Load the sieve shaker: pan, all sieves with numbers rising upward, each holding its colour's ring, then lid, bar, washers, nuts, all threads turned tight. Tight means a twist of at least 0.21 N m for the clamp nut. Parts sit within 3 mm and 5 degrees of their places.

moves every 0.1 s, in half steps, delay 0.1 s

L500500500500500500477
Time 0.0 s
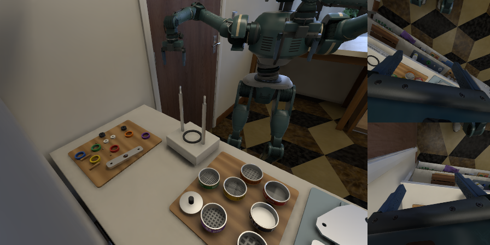C536 R480582504500600499594499466110e517520570 L603556426501600500594500466110e675512409

L502504490497500501500
L504512474493498502500
L509526448485496505500
L513538421478496509500
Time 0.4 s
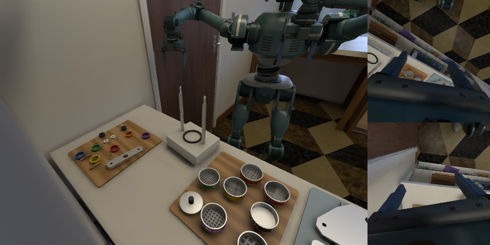C536 R480582504500600499594499466110e517520570 L603558422499600497595499467087e676513409

L518546402473496509500
L518546396471494508500
L517546398471494508500
L517546399470494510500e533522498
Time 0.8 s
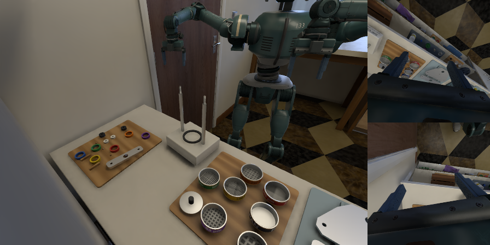C536 R480582504500600499594499466110e517520570 L607568401494597477596500471087e684518407

L515538416474496507500
L509524442481498506500
L504512467490498505500
L502506488
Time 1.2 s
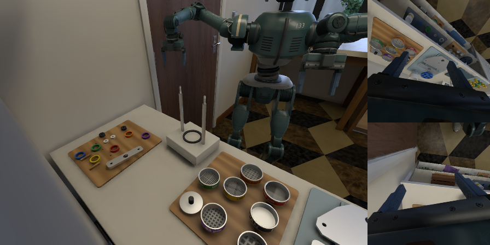C536 R480582504500600499594499466110e517520570 L610575386490592462596500474087e690523406

L501500498498500499500
hold
hold
hold
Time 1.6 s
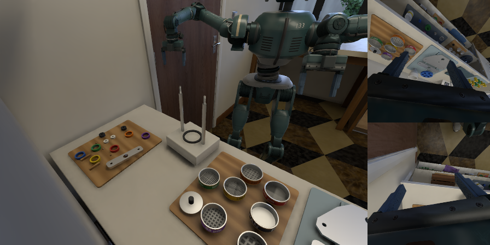C536 R480582504500600499594499466110e517520570 L610576385490591461597500474087e690523406

hold
R499502497
R498504493497502501500
R497506486494504504500
R496510481492504505500
R495512474489506507500
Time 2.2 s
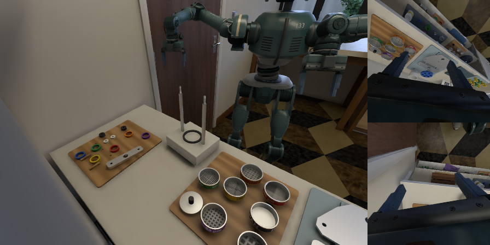C536 R479582503499600497593500464110e516520570 L610576385490591461597500474087e690523406

R494514466486508510500
R493516457481508510500
R494516448479508509500
R494514442475510510500e490522498
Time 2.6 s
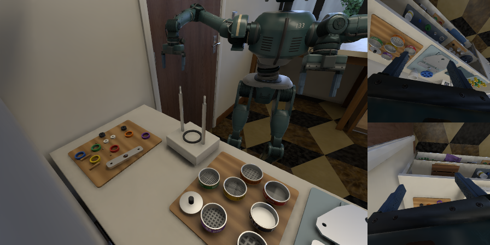C536 R478586495493599487591501460110e515522570 L610575385490591461597500474087e690523406

R495512434470510512500e490526498
R498506426465508513500e491522496
R500500416462506511500e488520493 L500500500
R500490410457506512500e486522491
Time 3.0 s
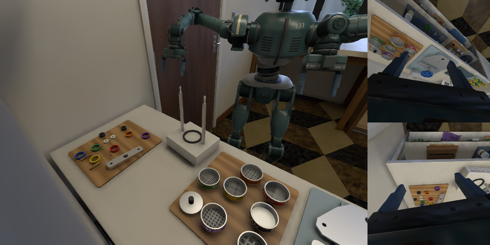C536 R477588481483593467588499453110e513526569 L610576385490591461597500474087e690523406

R503480403453502512500e485526490
R505464395449498515500e482530487
R510446388444492517500e480534486
R516430389441484520500
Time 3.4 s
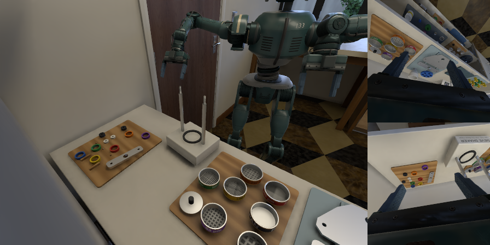C536 R478583460475575439588491453110e509532567 L610575385490591461597500474087e690523406

R527418395442476523500
R538412405445472526500
R552406415447466527500
R567406425451460528500
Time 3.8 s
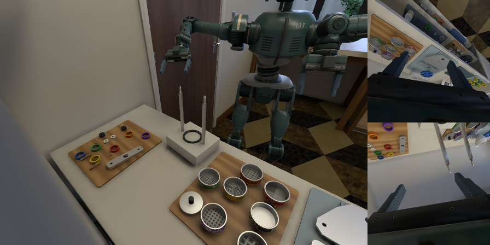C536 R484567438478538410595490472110e505538562 L610576385490591461597500474087e690523406

R582410437455456530500
R599420452458452531500
R613434466464448533500e480510462
R623448480472442534500e479508460
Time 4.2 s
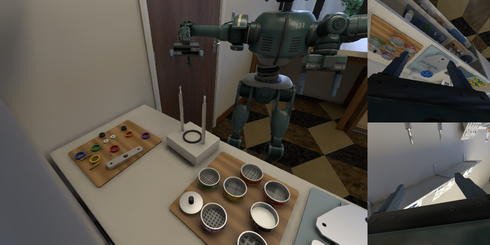C536 R502547424505503400600507505110e500543554 L610576385490591461597500474087e690523406

R629468493478440536500e480508458
R630492506485438539500e482506457
R626512518493438542500
R613534528499440547500
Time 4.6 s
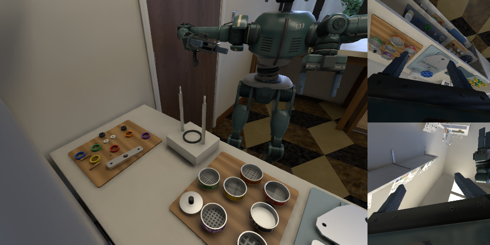C536 R529540422549494413582537543110e496545546 L610576385490591461597500474087e690523406

R596554534505444549500e487498456
R573570538512448554500e489490455 Le499496502
R550582538517454558500e493486457
R529592541522458566500e494482453
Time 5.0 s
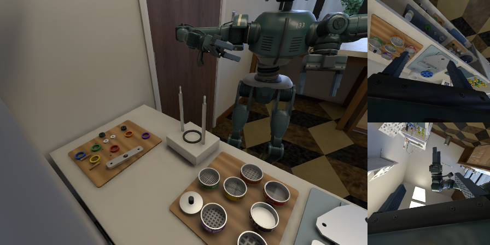C536 R550550429577518439542557571110e493545537 L610576385490591461597500474087e690523406

R502592535525466565500e494478459
R476584529523474564500
R455574524525482565500
R440562518522490566500
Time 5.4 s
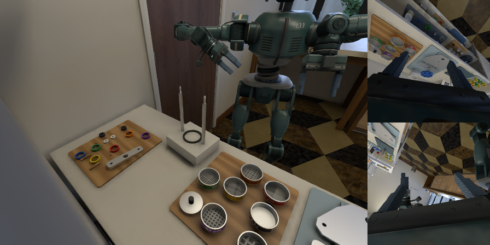C536 R551570437570564467493552585110e492540528 L610576385490591461597500474087e690523406

R427550513520496565500
R417534509518502565500e502470473
R413518504515506561500
R412502501512508560500
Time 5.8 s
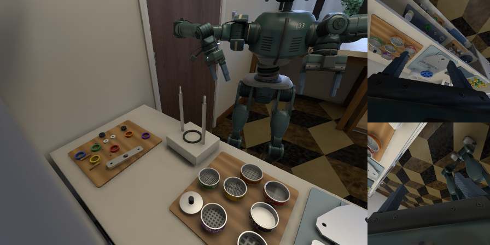C536 R536581440532593481470529591110e492536521 L610576385490591461597500474087e690523406

R413492499509512557500
R417482499506514552500
R426474498504514546500e505478481
R436468499501514543500e506476485
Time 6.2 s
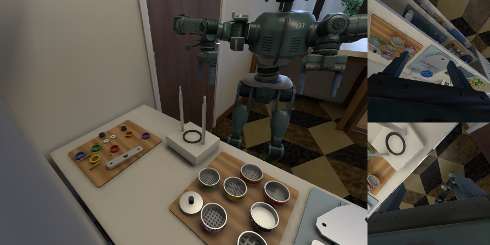C536 R517579440490599487470509595110e492531516 L610576385490591461597500474087e690523406

R445466498500514539500e505478487
R451468499500512534500e504482489
R460470500498510529500
R468472501497510525500
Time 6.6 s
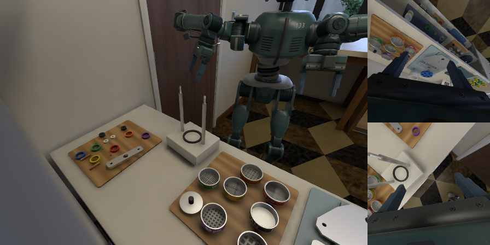C536 R504572439460591490478501598110e493527513 L610576385490591461597500474087e690523406

R477478500497508518500
R485482501499506513500
R491490501500502506500
hold
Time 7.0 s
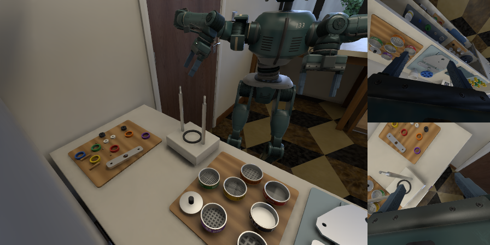C536 R499567439447585492484500599110e494525512 L610576385490591461597500474087e690523406

hold
hold
B502499499
B510496496
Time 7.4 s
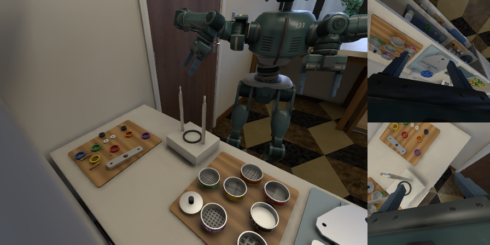C536 R498567439446584492484500599110e494525512 L610576385489591461597500474087e690523406

B521491491
B532485486
B542481482
B550477480
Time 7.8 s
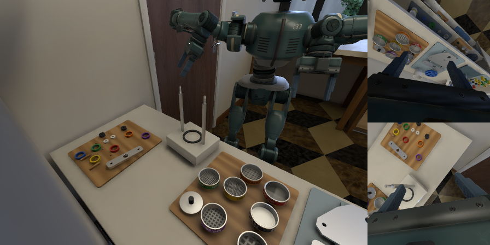C536 R488566436446584493488500599110e488525509 L598575378488591461596500471087e682523398

R499500497 B555475477
B557473476
B558473475
B556474476
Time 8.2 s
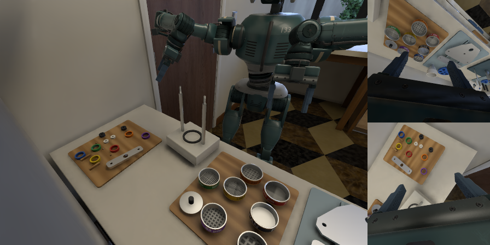C536 R464567427446584497494500600110e470525500 L570576361486591462593500464087e656523377

B552476477
B545479481
B537483485
B526488489
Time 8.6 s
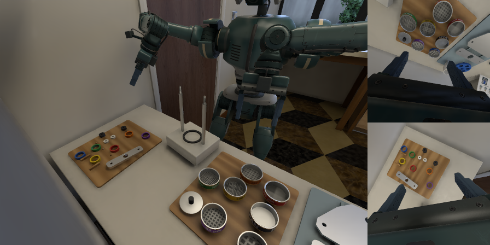C536 R442567420446584501501500600110e452525493 L543576348483591463591500458087e628523358

B515493493
hold
hold
hold
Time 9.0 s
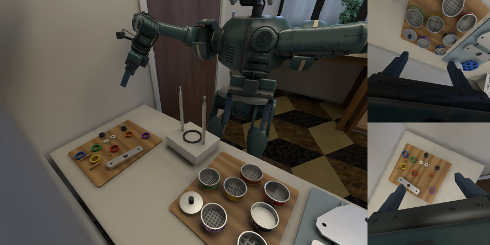C536 R436567419446584501503500600110e445525491 L536576346483591463590500457087e619523352

hold
hold
hold
hold
R500502500 L500502500
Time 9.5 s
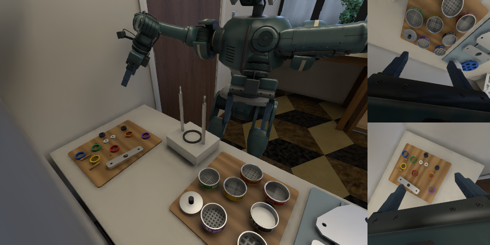C536 R436567419446584501503500600110e446525492 L536576346483591463590500457087e619523352

R500510500e500510500 L500510500e500510500
R500520500e500522500 L500520500e500522500
R500532500e500534500 L500532500e500532500
R500542500e500540500 L500542500e500540500
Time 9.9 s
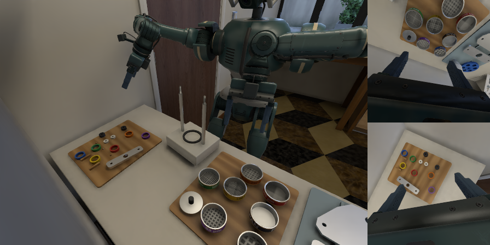C536 R436570419446584501503500600110e446527491 L536579346483591463590500457087e619525352

R500552500e500544500 L500552500e500546500
R500552500e500546500 L500554500e501548498
R500546500e500546500 L500546500e500546500
R500546500e500544500 L500544500e500544500
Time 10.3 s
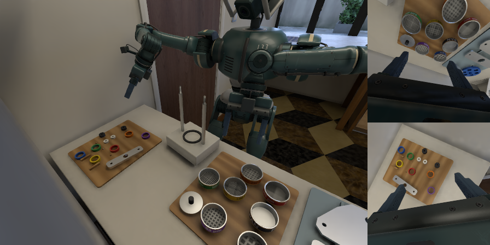C536 R436581419446584501503500600110e445536491 L536590346483591463590500457087e619535352

R500546500e500544500 L500544500e500544500
R500544500e500544500 L500544500e500544500
R500542500e500544500 L500542500e500544500
R500540500e500544500 L500542500e500542500
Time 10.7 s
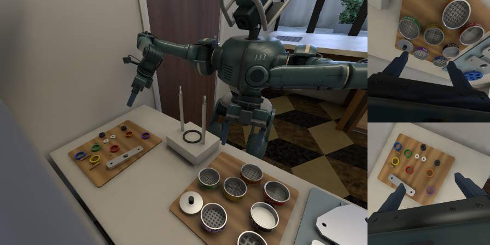C536 R436590419446584501503500600110e445546491 L536599346483591463590500457087e619544352

R500540500e500542500 L500540500e500542500
R500542500e500542500 L500542500e500542500
R500544500e500542500 L500544500e500542500
R500542500e500542500 L500542500e500542500
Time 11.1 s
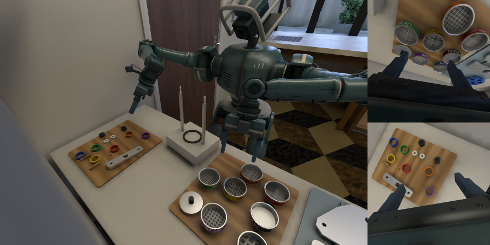C536 R436599419446584501503500600110e445555491 L536609346483591463590500457087e619554352

R500540500e500542500 L500540500e500542500
R500538500e500542500 L500538500e500540500
R500534500e500538500 L500532500e500536500
R500522500e502530501 L500522500e501528503
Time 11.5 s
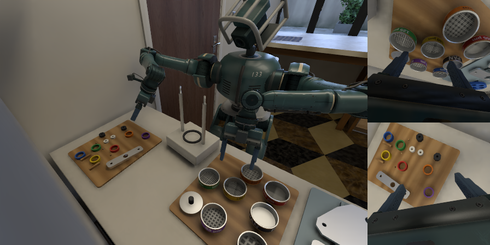C536 R436608419446584501503500600110e445565491 L536617346483591463590500457087e619563352

R500510500 L500510500e499514502
hold
R500500500
hold
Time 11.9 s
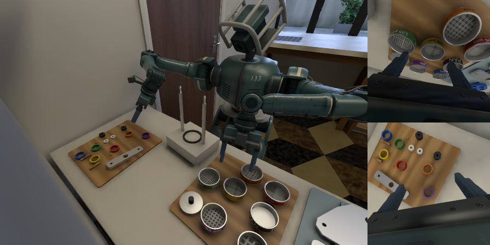C536 R436610419446584501503500600110e446568491 L536619346483591463590500457087e619566352

hold
R509498493500492500460 L504502495504488501500
R517500483500482500460 L508504490511472504500
R521524478500470500460 L513504482521450506500
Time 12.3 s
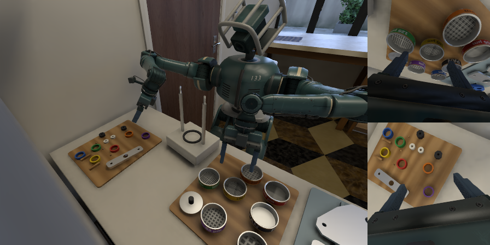C536 R438610418446584499498500600100e446568491 L537619345484592464593501463087e619566352

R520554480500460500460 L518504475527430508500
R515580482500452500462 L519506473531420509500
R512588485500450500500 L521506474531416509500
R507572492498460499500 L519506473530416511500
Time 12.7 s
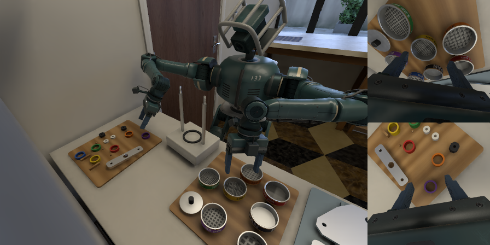C536 R441623414448584483468499595064e445573494 L540620340494597478598510515087e619569351

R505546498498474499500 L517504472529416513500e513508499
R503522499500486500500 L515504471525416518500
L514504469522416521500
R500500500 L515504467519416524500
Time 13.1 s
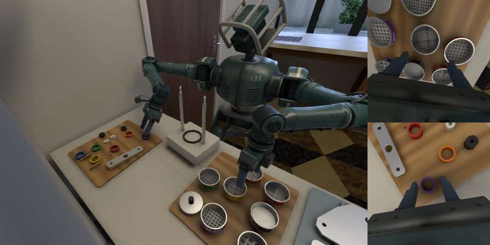C536 R442631413452584474452500588049e445578499 L544621334491599494568510573087e621571351

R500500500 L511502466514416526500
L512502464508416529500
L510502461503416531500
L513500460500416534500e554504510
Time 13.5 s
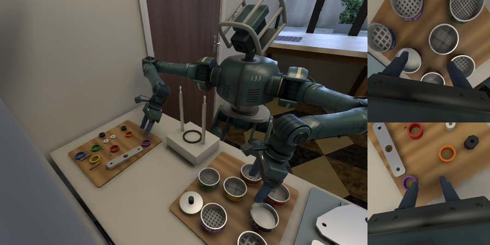C536 R442631413452584474452500588049e445579499 L547622326475596493509510599087e631575351

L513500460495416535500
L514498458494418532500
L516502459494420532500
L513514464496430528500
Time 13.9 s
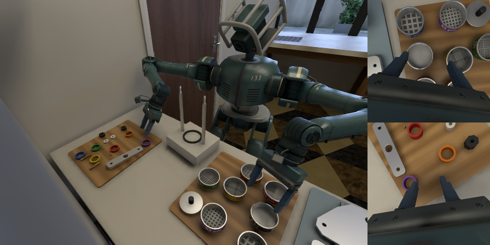C536 R442631413452584474452500588049e445578499 L549622317463588469447507585087e641576353

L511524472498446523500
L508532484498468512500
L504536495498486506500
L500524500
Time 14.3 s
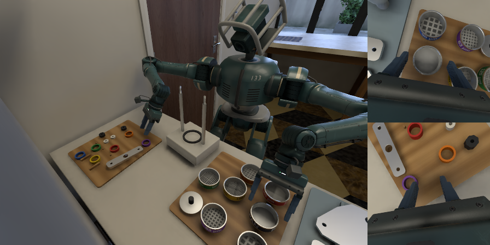C536 R442631413452584474452500588049e445578499 L552627312465582455421500562087e644579354

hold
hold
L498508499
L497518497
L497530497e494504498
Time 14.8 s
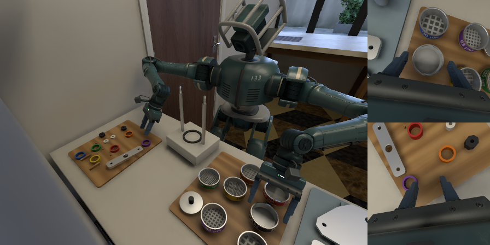C536 R442631413452584474452500588049e445578499 L551630312465582454421500561087e644581353

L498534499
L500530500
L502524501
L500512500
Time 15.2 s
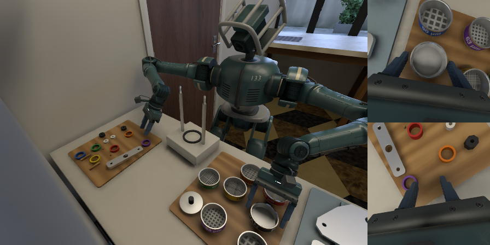C536 R442631413452584474452500588049e445578499 L551636312465582455421500561087e643582353

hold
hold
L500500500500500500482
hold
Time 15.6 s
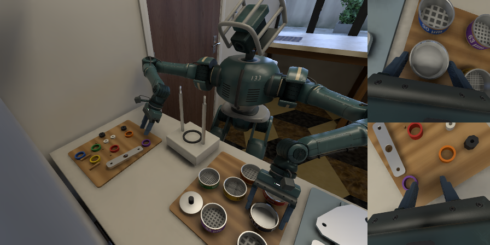C536 R442631413452584474452500588049e445578499 L551638312465582454421500561087e643583353

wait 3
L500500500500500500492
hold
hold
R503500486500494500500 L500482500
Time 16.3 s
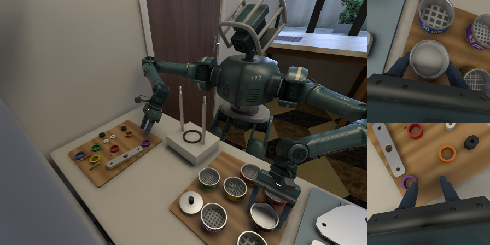C536 R442631413452584474452500588049e445578499 L551638312465582454421500561076e643583353

R508500469500486500500 L499464502
R511500449500478500500e497482469 L496444516500498500500
R513500438500472500500 L490438533
R512502451498476499500 L479452561500498500500
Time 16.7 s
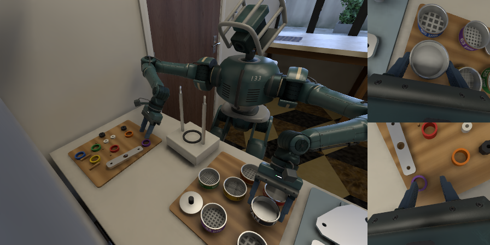C536 R444631405456584469442500581049e444577495 L550629314465582454420500561076e643581353

R507506471498484499500 L471472587500496500500e474474496
R502504488499492502500 L468484601500494500500e468474494
L467488605
L465488604502496501500
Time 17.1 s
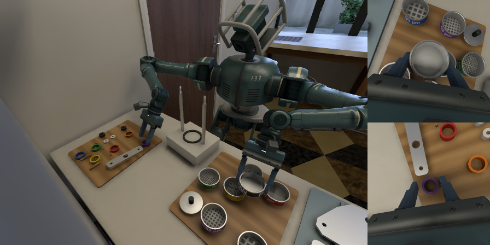C536 R445632399459584464434500575049e444575490 L545623333466582453419500558076e639575353

L465488604502496501500
R500500500 L467488605500496500500
L467488605500496500500e418468501
L469492606e412468507
